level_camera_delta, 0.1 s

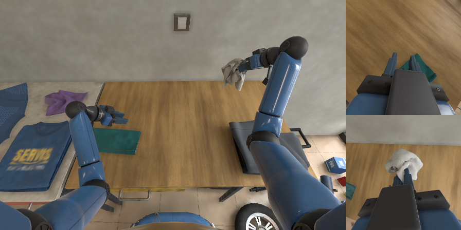R 320 422 606, -27 74 61, 94 9 32, 8. L -255 632 477, 55 74 38, 57 0 -82, 35. Base. Head 0 52. Camera 1532, 0 79 62, 100 0 0

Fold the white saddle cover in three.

R459484498505493502498 L500500500 B500500500 E499500
